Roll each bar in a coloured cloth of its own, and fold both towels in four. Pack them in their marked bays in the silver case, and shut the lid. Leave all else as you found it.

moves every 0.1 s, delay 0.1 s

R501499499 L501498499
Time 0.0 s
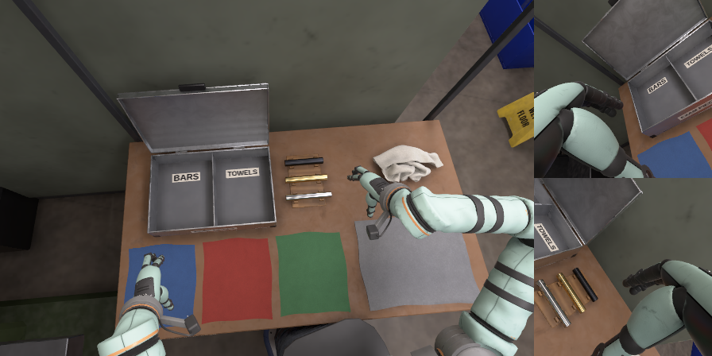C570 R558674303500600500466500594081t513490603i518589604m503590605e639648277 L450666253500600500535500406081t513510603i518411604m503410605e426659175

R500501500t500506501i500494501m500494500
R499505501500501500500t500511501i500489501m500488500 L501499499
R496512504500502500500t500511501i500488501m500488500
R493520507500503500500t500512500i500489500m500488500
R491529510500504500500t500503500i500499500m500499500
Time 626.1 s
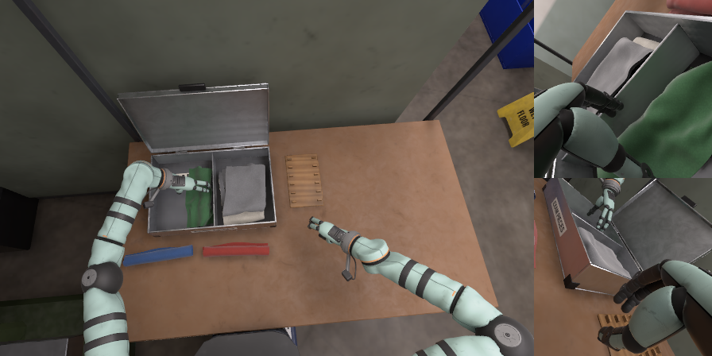C570 R540732292474594522428466561028t513519604i518560605m503559605e614660226 L441744327510599506401510491081t513511603i518413605m503411605e402697254

L500511498
L500511498
L500510499
L500509499
L500507498
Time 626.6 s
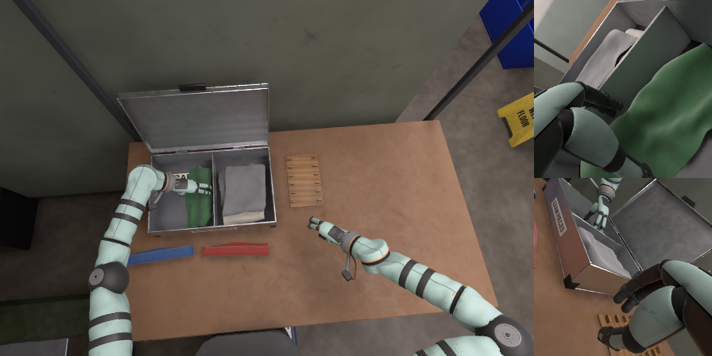C570 R540732292474594522428466561028t513519604i518560605m503559605e614660226 L441752327510599506401510491081t513511603i518413605m503411605e405701254

L500504498
L499502498
hold
hold
Li500498499
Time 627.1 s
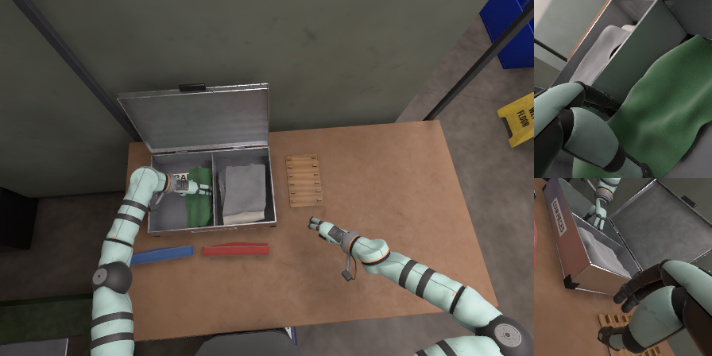C570 R541732292474594522428466561028t513519604i518560605m503559605e614660226 L441754327510599506401510491081t513511603i518412605m503411605e406702254

hold
Lt500496502i500503501m500503500
L498499498t500490502i500509501m500509500
L497499497500500501500t500487501i500512501m500512500
L494498497500500502500t500495501i500504501m500501500
L491497497500500502500t500489501i500507501m500504500
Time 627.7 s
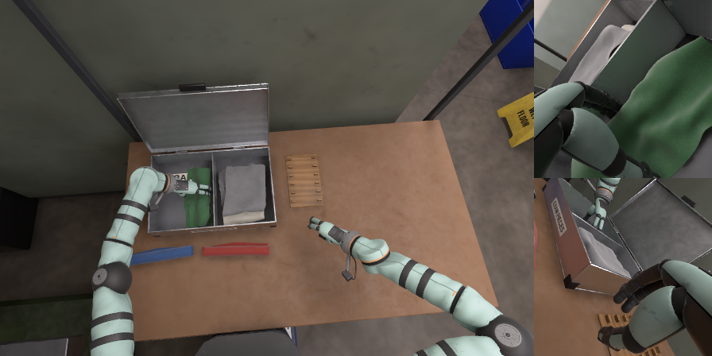C570 R541732292474594522428466561028t513519604i518560605m503559605e614660226 L441754327509599506401510491071t513502605i517419606m503418605e406702254

L489497497499500503500t500499499i500502499m500504500
L488498497499500504500t500500499i500501499m500505500
L488498497500500503500t500502499i500500499m500503500
L488497496500500502500t500495500i500503500m500503500
L487498496500500502500t500483500i500511501m500507500
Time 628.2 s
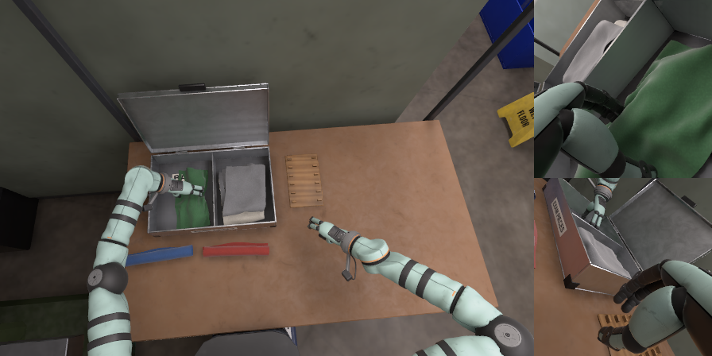C570 R540732292474594522428466561028t513519604i518560605m503559605e614660226 L436754327504600505401504491062t513497605i517422605m503423605e403701253

L486498497t500498500i500502500m500501500
L487498497500499501500t500505500e496495500
L488498496500500502500i500496499
L489497497
L491498497500500501500
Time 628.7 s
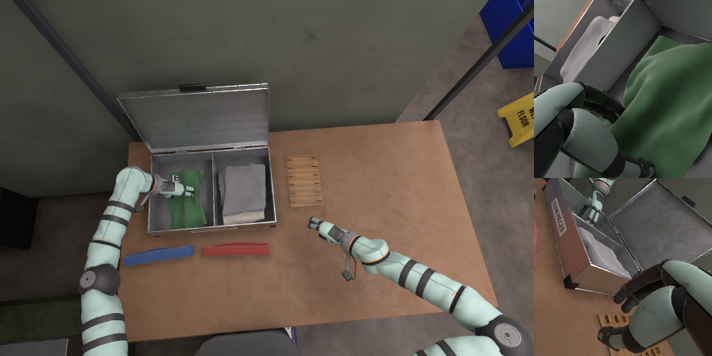C570 R540732292474594522428466561028t513519604i518560605m503559605e614660226 L428754326500600505400501491058t513495605i517424605m503424605e400699252

L493498497
L495498498
hold
hold
Li501502501
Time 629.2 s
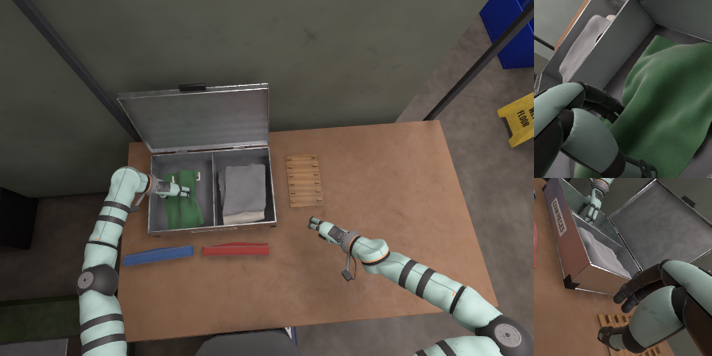C570 R540732292474594522428466561028t513519604i518560605m503559605e614660226 L425754325500600505400500491061t513497605i517423605m503424605e399699252

hold
hold
L500497498i500502500
L500495497
L500492497
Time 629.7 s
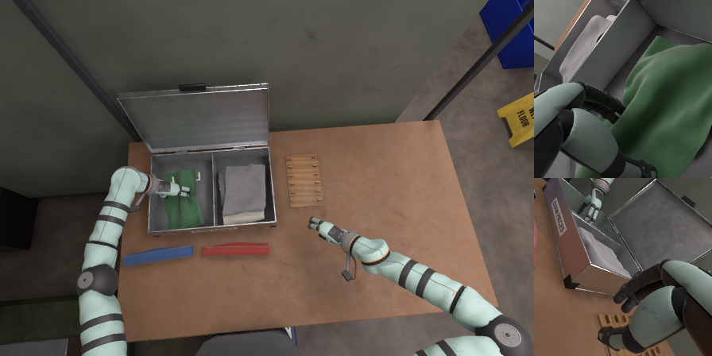C570 R540732292474594522428466561028t513519604i518560605m503559605e614660226 L425753325499600505400500491061t513497605i518424606m503424605e399699252

L500489497
L501487497
L500486497i500499500
L497489495499500500500
L493494494497500500500
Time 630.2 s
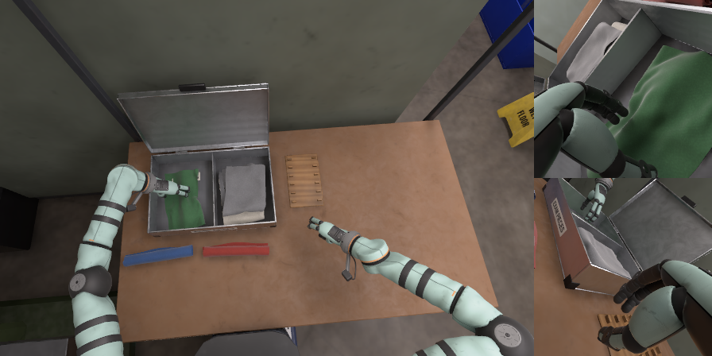C570 R540732292474594522428466561028t513519604i518560605m503559605e614660226 L425747325499600505400500491060t513497605i518425606m503424605e396697251

L490498493497500499500
L491500493497500499500
L493500495
L496499497499500500500
hold
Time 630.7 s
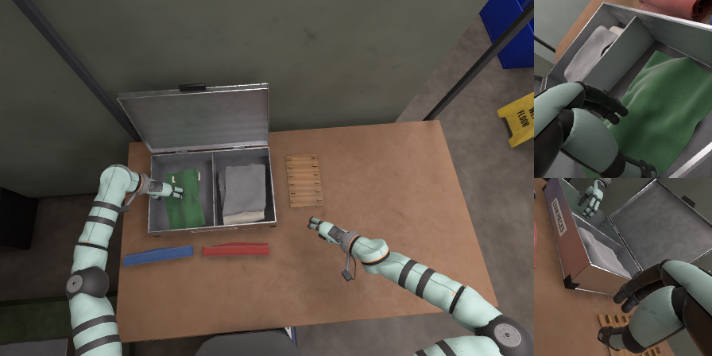C570 R540732292474594522428466561028t513519604i518560605m503559605e614660226 L421747322500600500400500491060t513497605i518424606m503424605e395696250

hold
L500499498i499502500m500503500
Lt500494500i499507500m500508500
L499501497t500490500i500511500m500512500
L499502497i500511500m500511500
L499503498t500491500i500504500m500505500
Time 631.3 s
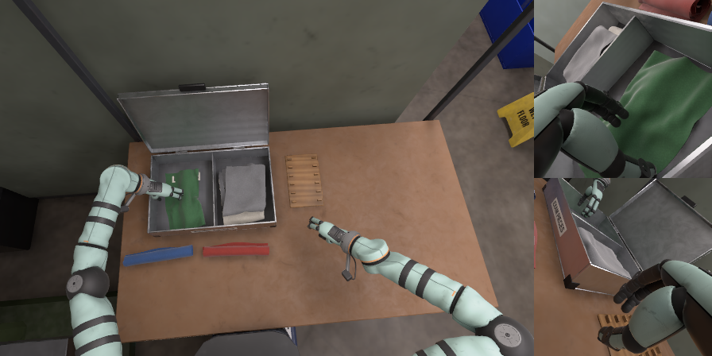C570 R540732292474594522428466561028t513519604i518560605m503559605e614660226 L421748322500600500400500491054t513495605i517428606m503429605e394696250

L499504498t500500499i500502500
L500504497t500490498i500509498m500505499
L500504497t500498500i500502500m500501500
L499504498t500492499i500505499m500503499
L499503498t500501501i500497501m500499501
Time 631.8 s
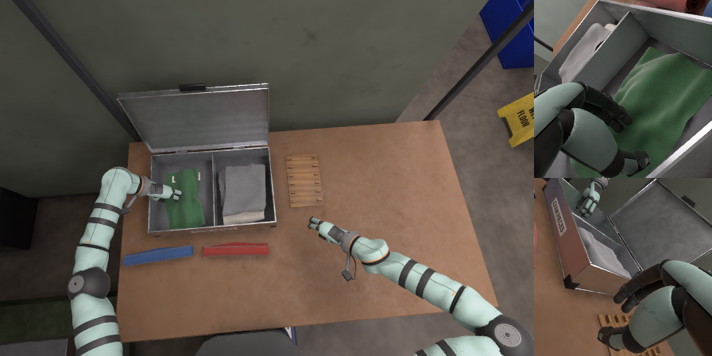C570 R540732292474594522428466561028t513519604i518560605m503559605e614660226 L420751321500600500400500491030t513483604i518441605m503439605e395698250

L500502498m500499500
L500502498
L500503499
L500503499
L500502498
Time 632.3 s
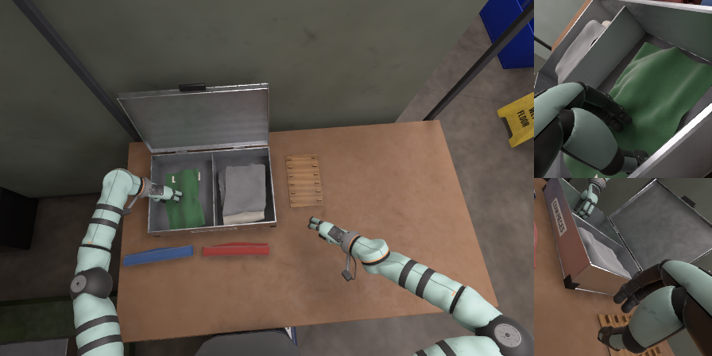C570 R540732292474594522428466561028t513519604i518560605m503559605e614660226 L420753321500600500400500491033t513484605i518438606m503438605e396699250

L500502498
L500502498
L500501498
L500500498
hold
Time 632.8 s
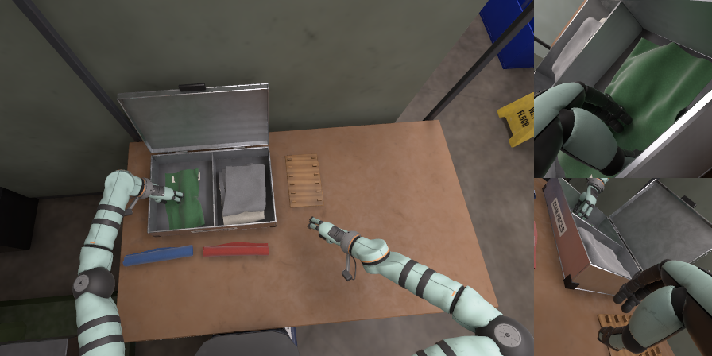C570 R540732292474594522428466561028t513519604i518560605m503559605e614660226 L420755321500600500400500491033t513484605i518438606m503438605e396700250

hold
Lt500493500i500506500m500504501
hold
Li500506499m500505500
Lt500494500i500507500m500506500
Lt500495500i500506500m500506500
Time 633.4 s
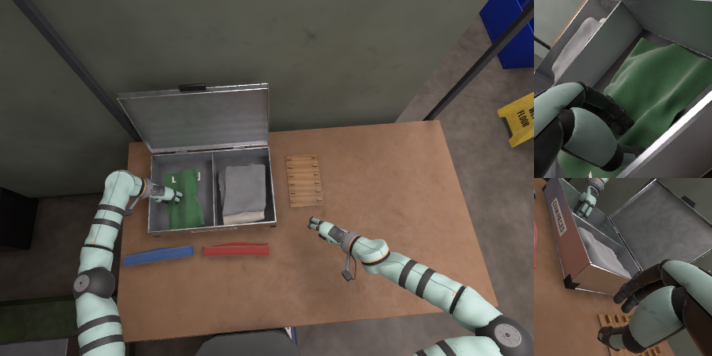C570 R541732292474594522428466561028t513519604i518560605m503559605e614660226 L420755321500600500400500491023t513478605i518443606m503441606e396700250

Lt500494500m500505500
Lt500494500i500506500m500506500
Lt500494500i500506500m500506500
Lt500494500i500506500m500506500
Lt500494499i500507499m500506499
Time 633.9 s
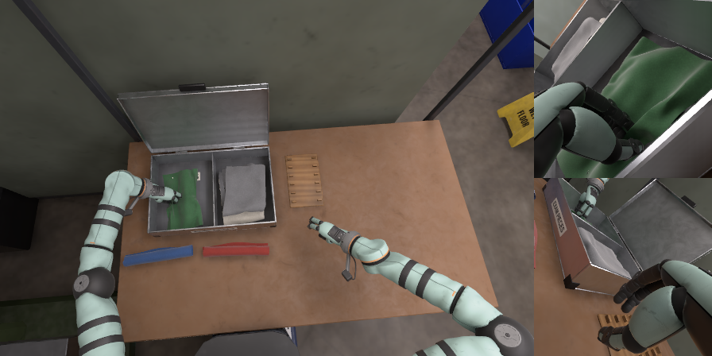C570 R540732292474594522428466561028t513519604i518560605m503559605e614660226 L420755321500600500400500491007t513470605i518452606m503450606e396700250

Lt500494500i500507499m500506500
Lt500494500i500506499m500506500
Lt500493499i500506498m500505500
Li499503499m500502500
Lt501489497i499508497m501504498
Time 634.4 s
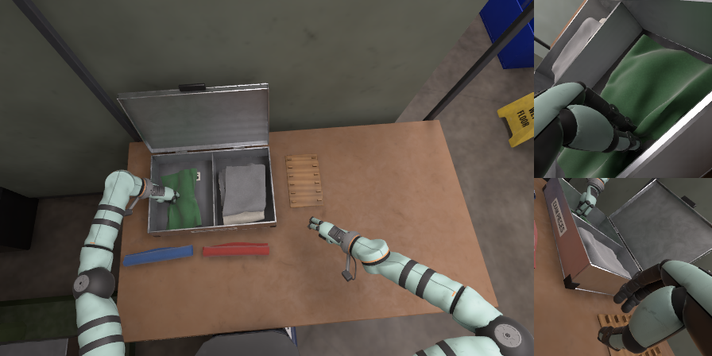C570 R541732292474594522428466561028t513519604i518560605m503559605e614660226 L420755321500600500400500491000t513466606i518456606m503458606e396700250

Lt501485495i498511496m501505497
Lt501484495
hold
hold
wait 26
L500497499
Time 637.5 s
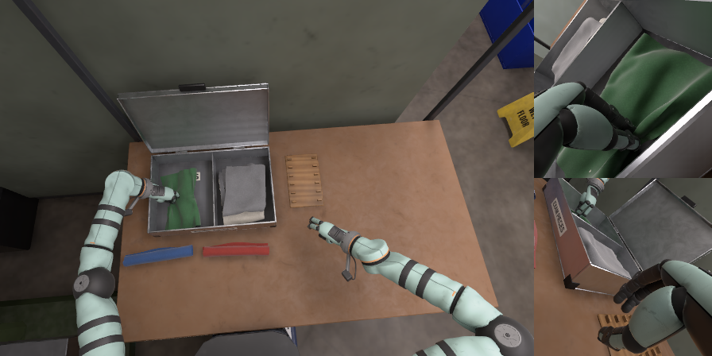C570 R540732292474594522428466561028t513519604i518560605m503559605e614660226 L420755321500600500400500491000t512466606i517456606m503458606e396700250

L501494499
L502491498
L502489498
L502487498
L502486498
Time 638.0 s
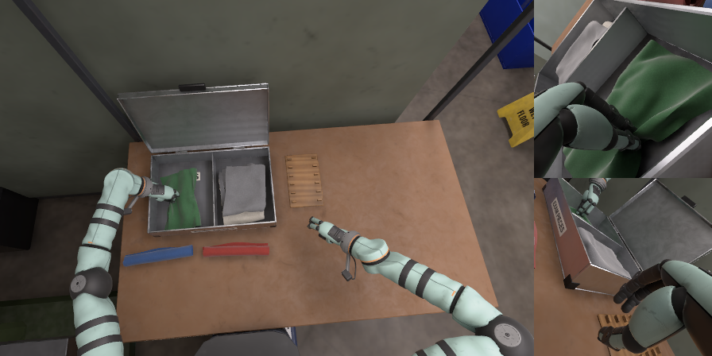C570 R540732292474594522428466561028t513519604i518560605m503559605e614660226 L421752321500600500400500491000t512466606i517456606m503458606e395699250

L502487499
L501489499
L501491498
L501493498
L501495498
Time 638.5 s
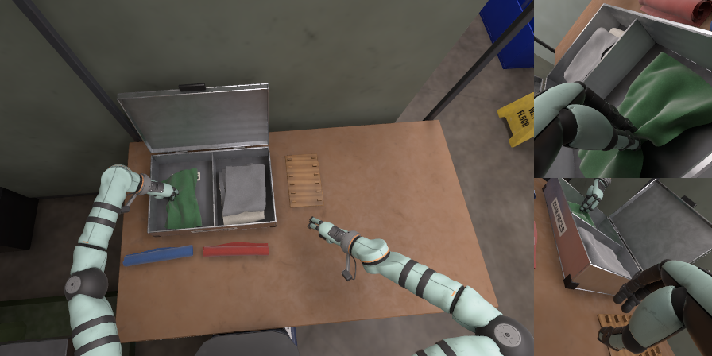C570 R540732292474594522428466561028t513519604i518560605m503559605e614660226 L422746321500600500400500491000t512466606i517456606m503458606e394696250

hold
L500498499
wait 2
L500498498
hold
L500497498
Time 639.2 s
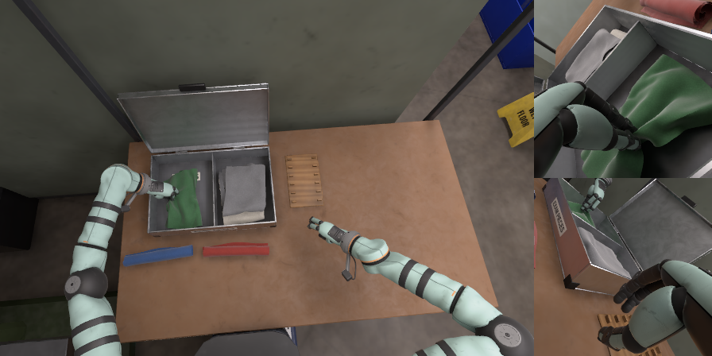C570 R540732292474594522428466561028t513519604i518560605m503559605e614660226 L422746322500600500400500491000t512466606i517456606m503458606e394696250

L501496498
L503493499
L504490499
L505488498
L505487498
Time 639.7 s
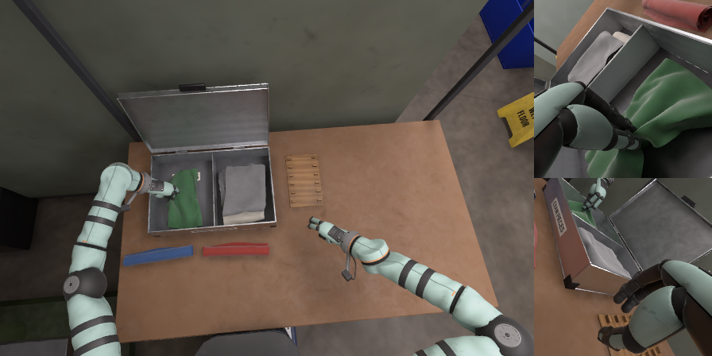C570 R540732292474594522428466561028t513519604i518560605m503559605e614660226 L423743322500600500400500491000t512466606i517456606m503458606e393695250

L505486499
L506486499e503491503
L506486499
L506486499
L506486499
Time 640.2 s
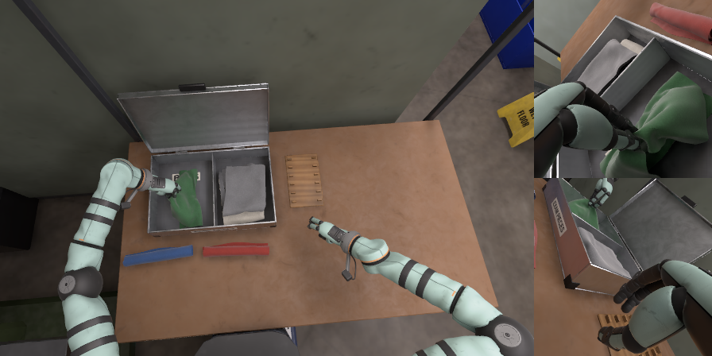C570 R540732292474594522428466561028t513519604i518560605m503559605e614660226 L427737322500600500400500491000t512466606i517456606m503458606e393691250

L507486499
L507487499
L507487499
L508487499
L508488499
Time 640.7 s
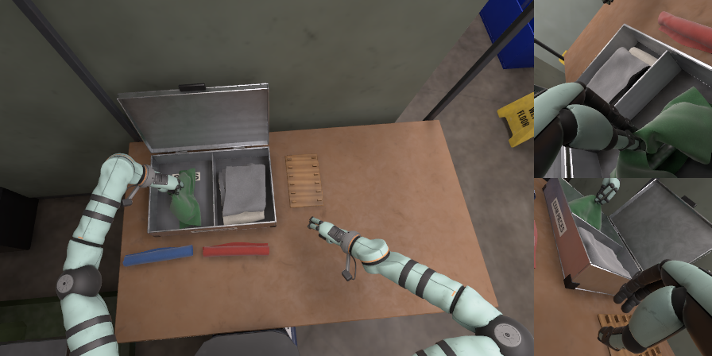C570 R540732292474594522428466561028t513519604i518560605m503559605e614660226 L430730322500600500400500491000t512466606i517456606m503458606e394688251

L508488499
L508487499
L508487498
L508488498
L507487499
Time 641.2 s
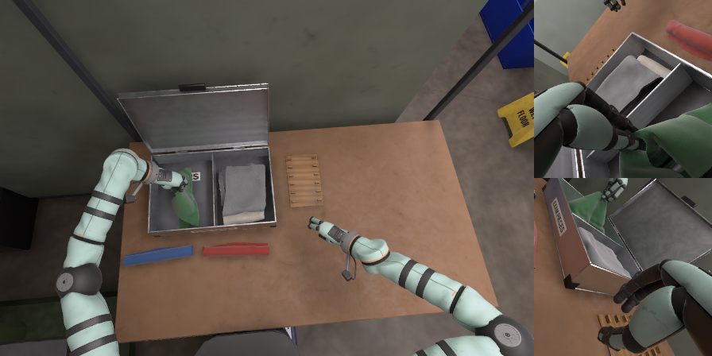C570 R540732292474594522428466561028t513519604i518560605m503559605e614660226 L435724322500600500400500491000t512466606i517456606m503458606e395685252

L508487499
L508487499
L507487499
L507487498
L506487498
